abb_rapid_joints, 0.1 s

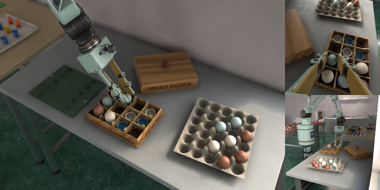R joints 19 52 107 -85 30 -38, 765 -430 58, 8 -56 -83, -99 -14 0, 39. Torso joints 230. Base. Camera 128 -903 876, 59 36 -72, 53 -85 1
MoveAbsJ [18.9,52.2,107.4,-84.7,30.1,-37.6], vmax, fine, tool0;
g_MoveTo 39.0;
Set_torso [229.6];
Set_base [0.0,0.0,0.0];

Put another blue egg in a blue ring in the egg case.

MoveAbsJ [18.9,52.2,107.2,-84.2,30.1,-38.3], vmax, fine, tool0;
g_MoveTo 34.3;
